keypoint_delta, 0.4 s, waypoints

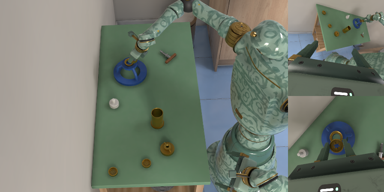R -119 1549 1390, -39 89 23, 52 0 86, 43. L 245 1308 617, -51 67 54, 39 -38 84, 110. Base. Camera 1698, -3 81 59, 100 4 0

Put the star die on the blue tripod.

R479516515500497499482496489 L500501500 B500500500
